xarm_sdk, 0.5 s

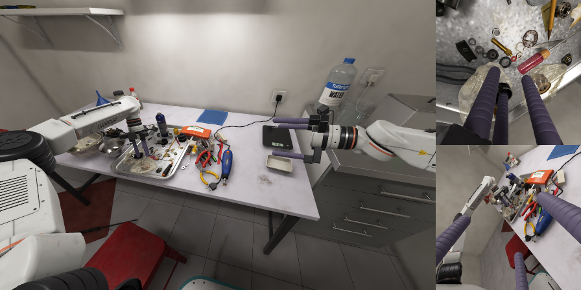R 563 -86 1026, 25 94 -25, 95 -29 -13, 116. L 583 523 775, -31 -19 -93, -30 -91 28, 41. Camera 137 20 1313, 74 17 -65, 23 -97 0
right.set_servo_cartesian([562.6, -85.9, 1026.5, -152.1, -73.8, 46.2])
right.set_gripper_position(850)
left.set_servo_cartesian([583.0, 522.9, 774.8, 163.0, 12.9, -22.4])
left.set_gripper_position(298)

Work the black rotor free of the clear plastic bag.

right.set_servo_cartesian([562.4, -85.9, 1026.7, -152.2, -73.8, 46.3])
left.set_servo_cartesian([582.7, 522.4, 770.7, 163.7, 12.0, -20.7])
left.set_gripper_position(299)
